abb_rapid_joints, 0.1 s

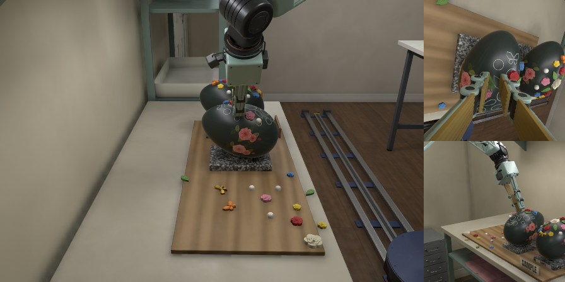R joints -26 54 61 -32 82 32, 929 246 1079, 1 -57 -82, 6 -82 57, 22. Torso joints 149. Base. Camera 965 1257 1446, 4 -90 -43, -100 -4 -1
MoveAbsJ [-26.1,54.3,61.4,-31.5,82.0,31.7], vmax, fine, tool0;
g_MoveTo 22.0;
Set_torso [149.3];
Set_base [0.0,0.0,0.0];

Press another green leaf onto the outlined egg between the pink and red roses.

MoveAbsJ [-26.7,55.9,59.6,-33.3,84.6,34.5], vmax, fine, tool0;
g_MoveTo 22.4;
